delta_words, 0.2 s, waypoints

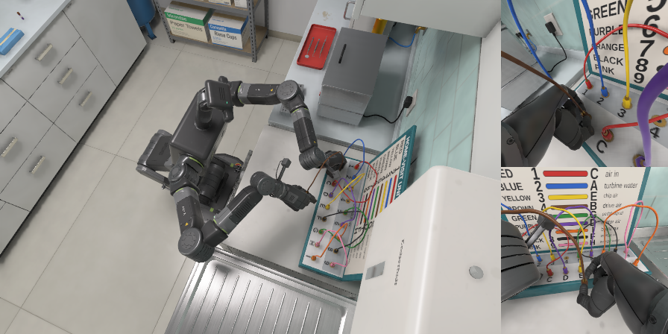R 144 1082 396, 44 80 40, 70 -3 -71, 2, tips 17 34 106, 19 57 108, 7 45 62, -10 44 56, -22 42 50. L 283 1156 513, 20 96 -18, -76 4 -65, 2, tips 21 -34 106, 19 -57 108, 7 -46 62, -10 -43 56, -23 -42 51. Base. Camera 1222, -6 90 43, 100 7 0

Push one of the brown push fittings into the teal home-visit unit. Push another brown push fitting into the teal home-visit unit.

R right 1 tipnear 1 tipleft 1 close 1t501512494i502489493m500501499r500500499l501500500 L right 1 down 6 tipaway 0 close 2t500492497i501507497m500500500r500500500l501500500 B500501500
